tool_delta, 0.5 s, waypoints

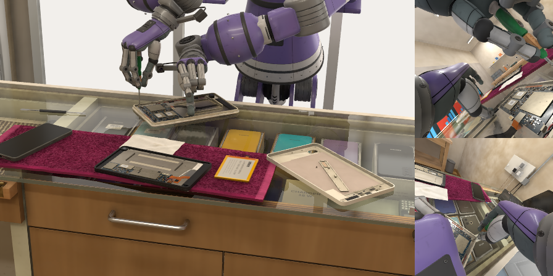R -141 473 1432, -8 99 -9, -84 -11 -53, 1, tips 15 38 125, 24 54 125, 6 55 125, -11 43 56. L -28 492 1352, 10 64 -76, 5 76 65, 44, tips 14 -7 123, 15 -90 124, 7 -44 74, -10 -40 66. Camera 538, 1 39 92, 100 -2 0

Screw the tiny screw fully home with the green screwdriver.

R500500501500500500506t500497500i500504500m500503500r500500500 L500501501500500500508t499508500i500500500m500500500r500500500
